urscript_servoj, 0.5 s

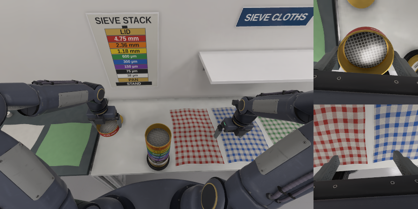R joints 21 13 -10 119 -23 41 -10, 329 -390 133, 0 0 -100, -8 -100 0, 110. L joints -15 25 -8 109 -22 51 17, 428 182 171, 1 0 -100, -9 -100 0, 102. Torso joints 541. Base. Head -6 50. Camera 49 -9 751, 64 -7 -77, -11 -99 0
servoj([0.3650, 0.2223, -0.1813, 2.0687, -0.4022, 0.7084, -0.1669]) # right
rq_move(0) # right
servoj([-0.2547, 0.4408, -0.1370, 1.8980, -0.3800, 0.8827, 0.2972]) # left
rq_move(18) # left
set_torso([0.541])
set_base([0.000, 0.000, 0.0000])
set_head([-0.1131, 0.8735])

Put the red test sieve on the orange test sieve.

servoj([-0.3916, 0.2751, -0.0749, 1.7745, -0.3338, 1.2214, 0.3671]) # left
rq_move(41) # left
